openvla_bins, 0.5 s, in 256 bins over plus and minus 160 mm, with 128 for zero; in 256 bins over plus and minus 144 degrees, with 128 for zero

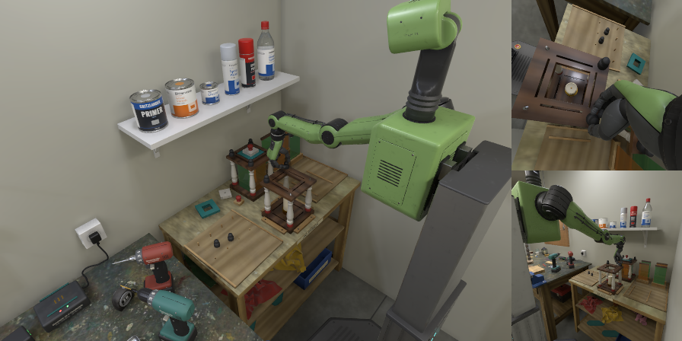R 136 -36 1454, 56 50 66, -71 70 8, 21, tips 15 29 124, 24 63 125, 6 67 125, -10 41 59. Base. Camera 1067, -5 -81 -58

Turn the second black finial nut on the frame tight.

128 126 131 131 172 160 12 128 124 130 128 131 129 128 129 128 128 129 127 128 128 128
